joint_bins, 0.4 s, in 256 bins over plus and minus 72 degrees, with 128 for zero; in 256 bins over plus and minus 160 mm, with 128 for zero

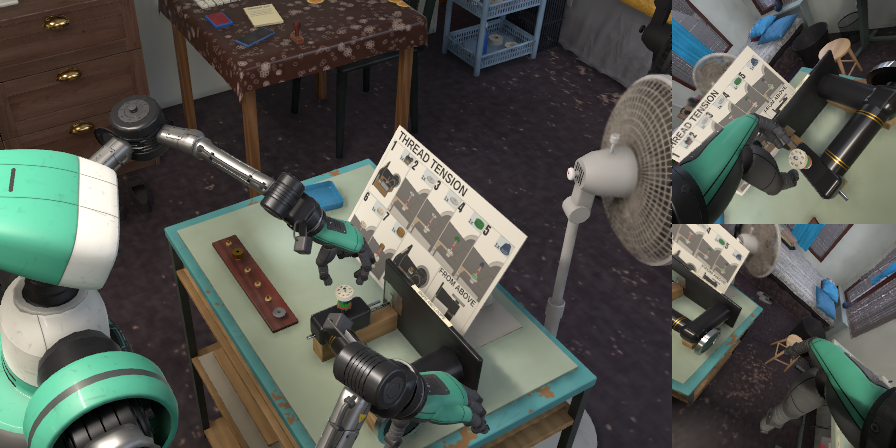R joints 14 83 37 111 86 -98 16, 407 -437 350, 0 0 -100, 100 0 0, 96, tips 15 -12 123, 21 106 124, 4 106 125, -13 107 122, -28 104 102. L joints 114 31 -99 102 73 -64 58, 541 -1 194, 0 0 -100, -94 34 0, 42, tips 15 -18 124, 24 -75 125, 6 -75 125, -10 -41 66, -21 -39 60. Torso joints 236. Base. Camera -6 -906 1222, 38 66 -65, 87 -50 0

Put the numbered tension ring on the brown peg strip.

128 128 128 128 128 128 128 255 128 128 128 128 128 128 128 128 128 128 128 128 128 128 128 128 127 128 127 128 128 128 111 128 128 128 128 128 128 128 128 128 128 128 128 128 128 128 128 128 128 128
